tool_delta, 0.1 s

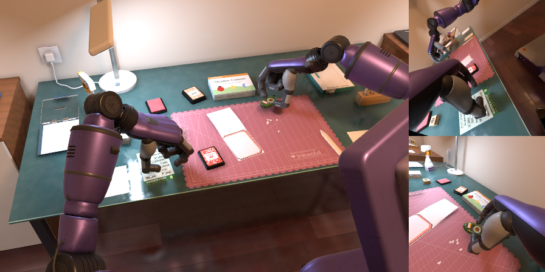R 262 924 1197, -29 94 -20, -61 -2 79, 22, tips 29 47 196, 29 113 198, 11 77 114, -17 73 102, -38 72 92. L -138 941 847, 3 100 0, -94 3 -33, 24, tips 29 -47 196, 29 -118 197, 11 -76 130, -17 -70 116, -37 -69 104. Camera 967, -1 68 73, 100 1 0

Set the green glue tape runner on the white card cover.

R545512501501499499485t501506498i501494498m500501497r499502497l500501498 L500500501500500500501t500500500i500500500m500500500r500500500l500500500
